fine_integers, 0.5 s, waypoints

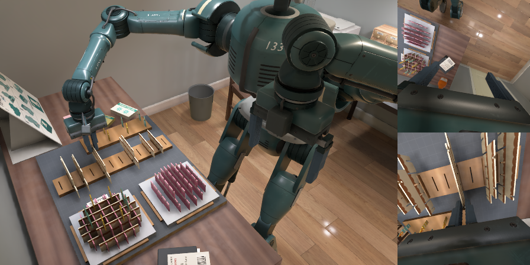R 501 -304 81, 0 0 -100, 99 -16 0, 9. L 395 284 382, 0 0 -100, 0 100 0, 110. Base. Camera 778 477 771, -53 -56 -64, -73 69 0
50122,-30440,8059,-23907,-20373,-21,855,39504,28362,38241,-22,31413,-11,11000,0,0,0

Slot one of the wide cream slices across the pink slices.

50122,-30431,9122,-23913,-20362,-39,0,39504,28363,38250,-21,31412,-12,11000,-14,-4,0
